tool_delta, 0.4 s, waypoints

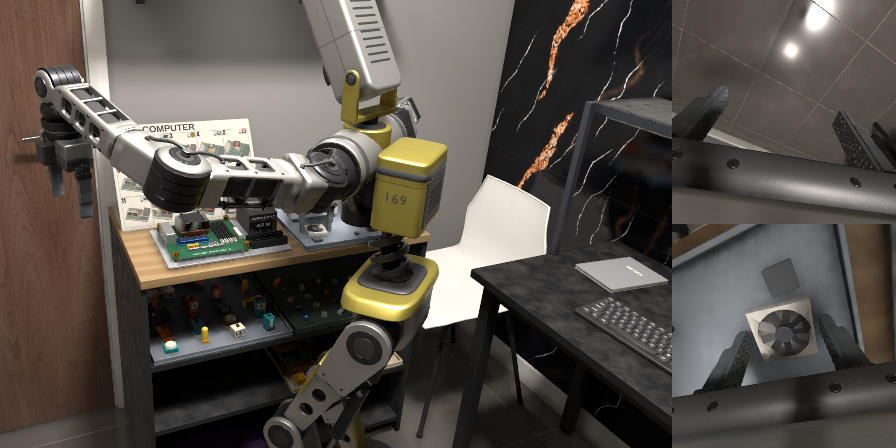R -2 774 1669, 1 100 -1, -95 0 -31, 70. L -444 466 1053, 0 100 0, 69 0 -72, 110. Base. Camera 798, 3 41 91, 100 -7 0

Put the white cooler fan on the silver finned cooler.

R501500503500500500500 B500500500
